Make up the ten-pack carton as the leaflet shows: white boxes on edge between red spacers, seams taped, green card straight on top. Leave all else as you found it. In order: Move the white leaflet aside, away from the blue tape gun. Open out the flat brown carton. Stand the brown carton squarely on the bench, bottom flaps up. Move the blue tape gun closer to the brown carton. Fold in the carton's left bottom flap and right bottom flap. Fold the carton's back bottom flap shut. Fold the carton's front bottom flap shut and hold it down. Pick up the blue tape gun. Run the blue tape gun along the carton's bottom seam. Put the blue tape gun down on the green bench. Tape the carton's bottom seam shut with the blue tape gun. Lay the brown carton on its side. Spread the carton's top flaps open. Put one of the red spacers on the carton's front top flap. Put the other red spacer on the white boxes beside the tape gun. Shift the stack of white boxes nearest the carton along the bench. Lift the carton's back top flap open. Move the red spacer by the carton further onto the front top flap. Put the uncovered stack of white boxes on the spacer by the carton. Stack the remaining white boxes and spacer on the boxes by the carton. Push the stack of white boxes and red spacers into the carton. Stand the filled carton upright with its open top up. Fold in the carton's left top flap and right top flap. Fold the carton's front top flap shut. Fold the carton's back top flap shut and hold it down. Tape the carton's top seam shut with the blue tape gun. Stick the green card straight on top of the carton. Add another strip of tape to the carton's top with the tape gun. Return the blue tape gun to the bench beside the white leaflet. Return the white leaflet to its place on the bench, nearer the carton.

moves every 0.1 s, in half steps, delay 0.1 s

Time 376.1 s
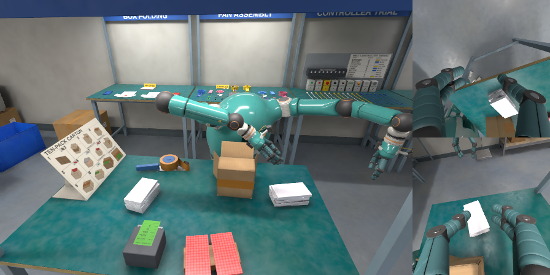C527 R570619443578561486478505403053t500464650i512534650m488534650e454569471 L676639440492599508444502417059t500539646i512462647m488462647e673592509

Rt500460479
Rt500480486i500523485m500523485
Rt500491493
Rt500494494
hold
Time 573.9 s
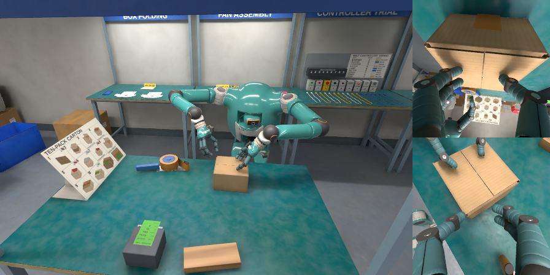C527 R498652506537585463440492420055t500461645i512531647m488535647e446600595 L538658485443581515484507402065t500541646i512459647m488459646e640616502

R395518508511472531500t500501500 Lt500503500
R395518508511472531500e504490490 Lt500504500
R394518509511470534500
R395518511511472534500m500499500 Lt500504501
R397518509513472533500t500501500 Li500500501
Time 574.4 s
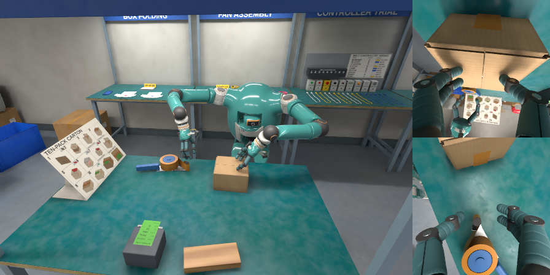C527 R471656509520596479465487407057t500462645i512536647m488537647e446599594 L538658485443581515484507402065t500541645i512459646m488459646e640617502

R397520509511472531500 L500516497t500504501
R397520509511472531500 L500518497
R395524511513472533500e506498489
R400528509513472533500
R400536509510472533500
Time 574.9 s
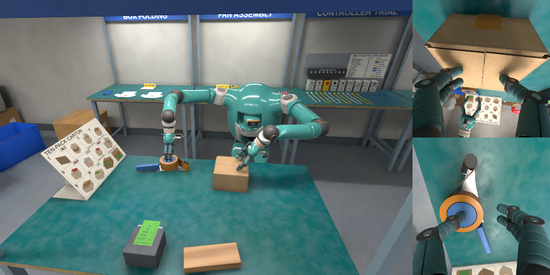C527 R442661512494599492494492400056t500462645i512536647m488536647e448600591 L538658485444581515484507402065t500542646i512460647m488459646e640617502

R409544511510474530500 Lt500504500
R446530505507484518500 Li500499500
hold
R499502499
Lt500505501i500499501
